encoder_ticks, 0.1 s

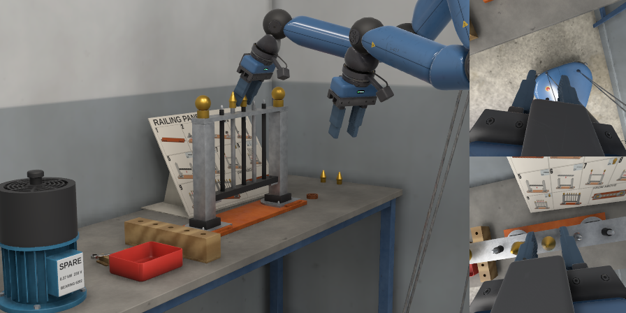R joints -25 29 76 -12 -78 24, 669 8 324, 50 1 -87, 1 -100 0, 38. L joints -21 -31 137 3 -84 -8, 306 118 279, 33 -18 -93, -48 -88 0, 38. Torso joints 822. Base. Camera -434 1479 483, 60 -78 -17, -79 -61 -1
1765,2382,2916,1912,1160,2318,38,1811,1698,3602,2082,1095,1960,38,822,0,0,2048

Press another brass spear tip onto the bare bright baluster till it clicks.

1765,2383,2913,1912,1161,2318,38,1812,1700,3600,2082,1095,1958,38,822,0,0,2048
